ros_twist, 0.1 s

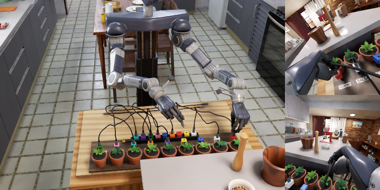R 761 75 252, 41 58 -71, 89 -6 46, 0, tips 15 39 124, 23 49 125, 7 56 126, -10 42 58, -22 41 52. L 750 359 144, 22 -16 -96, -97 -8 -21, 0, tips 16 -38 124, 23 -49 125, 7 -55 126, -10 -42 58, -22 -41 53. Base. Camera 1816 -194 1125, -82 7 -56, 9 100 -2

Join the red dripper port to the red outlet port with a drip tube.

right_twist: {linear: {x: 0.000, y: 0.000, z: 0.000}, angular: {x: 0.00, y: 0.00, z: 0.00}}
right_gripper: {position: 0.000}
right_thumb: {thumb_x: 0.000, thumb_y: 0.000, thumb_z: 0.000}
right_index: {index_x: 0.000, index_y: 0.000, index_z: 0.000}
right_middle: {middle_x: 0.000, middle_y: 0.000, middle_z: 0.000}
right_ring: {ring_x: 0.000, ring_y: 0.000, ring_z: 0.000}
right_little: {little_x: 0.000, little_y: 0.000, little_z: 0.000}
left_twist: {linear: {x: -0.006, y: 0.010, z: -0.016}, angular: {x: 0.49, y: 0.04, z: -0.01}}
left_gripper: {position: 0.000}
left_thumb: {thumb_x: 0.000, thumb_y: 0.000, thumb_z: 0.000}
left_index: {index_x: 0.000, index_y: 0.000, index_z: 0.000}
left_middle: {middle_x: 0.000, middle_y: 0.000, middle_z: 0.000}
left_ring: {ring_x: 0.000, ring_y: 0.000, ring_z: 0.000}
left_little: {little_x: 0.000, little_y: 0.000, little_z: 0.000}
cmd_vel: {linear: {x: 0.000, y: 0.000}, angular: {z: 0.00}}
